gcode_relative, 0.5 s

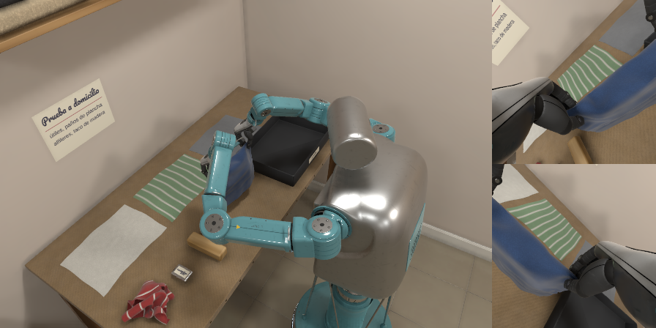R 557 -106 1042, -17 0 -99, 99 0 -17, 0, tips 16 41 123, 21 56 125, 4 57 125. L 558 107 1042, -17 0 -99, -99 0 17, 2, tips 16 -40 123, 21 -56 125, 4 -57 124. Base. Camera -115 837 2006, 43 -60 -68, -84 -54 -6

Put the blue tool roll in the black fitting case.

T1 G91 G1 X0.0 Y0.0 Z0.0 A0.0 B0.0 C0.0 S0.0
T2 G91 G1 X0.0 Y0.0 Z0.0 A0.0 B0.0 C0.0 S0.0
M100 (base) 0.0 -11.9 0.0
